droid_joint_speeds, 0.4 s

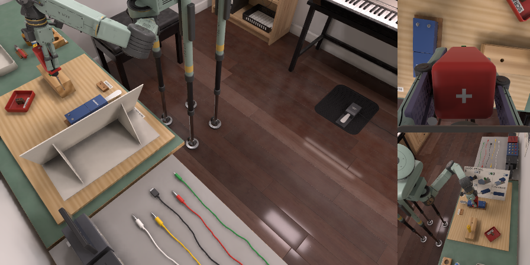R joints -57 112 61 106 71 104 117, 677 -7 248, 21 2 -98, 11 -99 0, 42. Torso joints 564. Base. Camera 829 976 941, -39 -42 -82, -72 69 -1

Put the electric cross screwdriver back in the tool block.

[0.43, 0.15, 0.07, 0.00, -0.08, -0.07, -0.23, 0.73, 0.000, 0.000, 0.000, 0.000]
